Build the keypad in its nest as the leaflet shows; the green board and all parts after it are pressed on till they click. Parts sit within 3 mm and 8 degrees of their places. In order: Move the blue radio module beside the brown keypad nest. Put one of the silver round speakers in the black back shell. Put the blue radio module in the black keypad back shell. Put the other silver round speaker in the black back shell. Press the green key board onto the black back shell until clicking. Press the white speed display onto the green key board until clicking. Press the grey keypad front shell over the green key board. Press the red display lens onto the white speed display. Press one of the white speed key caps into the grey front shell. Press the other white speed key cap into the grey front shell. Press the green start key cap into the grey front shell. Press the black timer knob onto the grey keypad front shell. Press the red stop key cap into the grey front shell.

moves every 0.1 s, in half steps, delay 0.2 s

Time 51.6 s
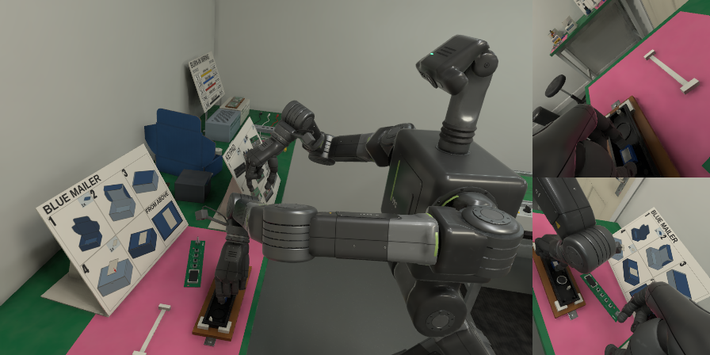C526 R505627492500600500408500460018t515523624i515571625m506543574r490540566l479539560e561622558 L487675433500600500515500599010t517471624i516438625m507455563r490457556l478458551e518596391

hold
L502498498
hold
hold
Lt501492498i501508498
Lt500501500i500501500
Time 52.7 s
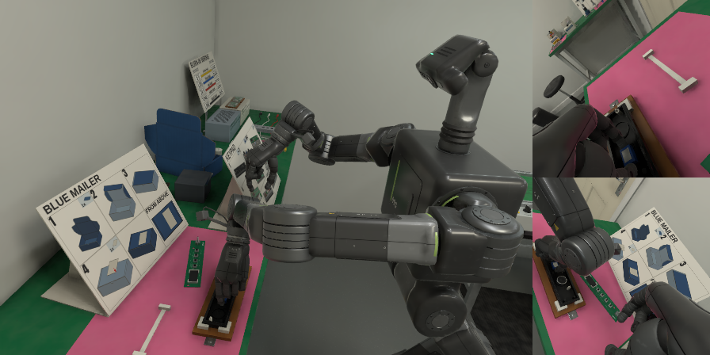C526 R505627492500600500408500460018t515523624i515571625m506543574r490540566l479539560e561622558 L488675433500600500516500599013t517473624i516435626m507455563r490457556l478458551e518597391

Li500498500m500500501r500500501l500500501
L502490498t499500500i499498500m500501505r500500503l500502504
L502478498t499501500i499498500m500502507r500501504l500501503
L502462496m500501507r500502507l501502505
L502450494m500500506l500500503
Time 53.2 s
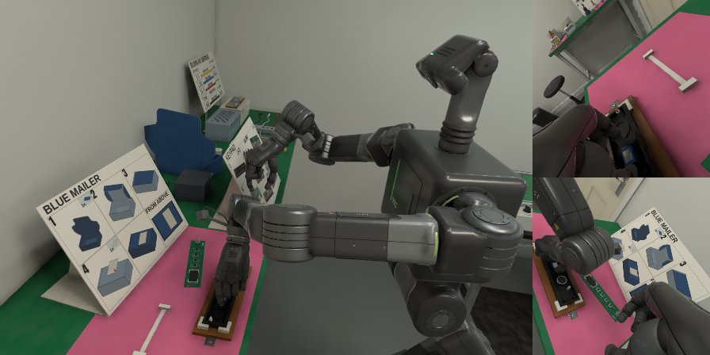C526 R505627492500600500408500460018t515523624i515571625m506543574r490540566l479539560e561622558 L488674433500600500516500599015t516474624i516433626m507457567r490458559l478460554e518596391

L504432486m500499504r500500503l500500503
L506412474498502500500m500500502r500500502l500500502
L508396462500504500500m500500502r500501502l501501503e504414458
Re500498500 L512394452500506498500e510404454
L512392448e520394454
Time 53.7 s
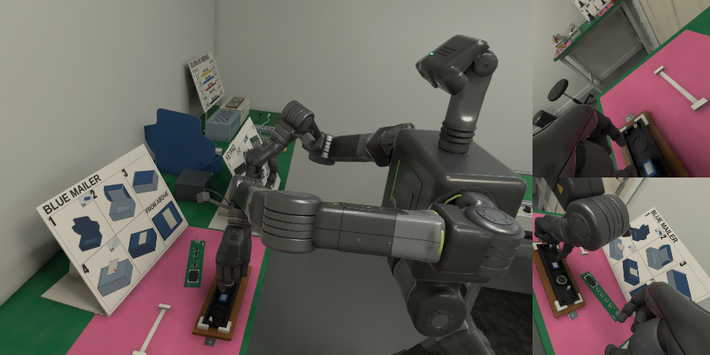C526 R505627492500600500408500460018t515523624i515571625m506543574r490540566l479539560e561622558 L488656429499600500517500599015t516475624i515432626m507457573r490459565l478460558e517583384

L508390448500504498500e524408454
L504390450500504500500e532408458
L504388452500504500500e540406462
L506386454500504500500e550398474
L506384456498506500500e558396480
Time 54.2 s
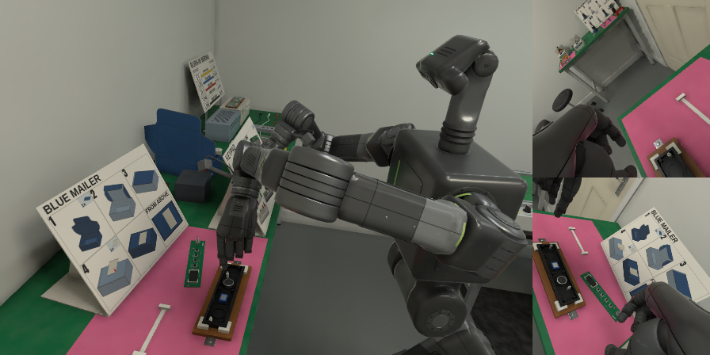C526 R505627492500600500408500460018t515523624i515571625m506543574r490540566l479539560e561622558 L490626415500600501521500598015t516475624i515432626m507457574r490460566l479461560e524558372

L504388456498506500500e558412478
L502390454500504500500e560424478
L500392450500504498500e556440474
L500390448500504500500e552454470
L504392444500506500500e554456470
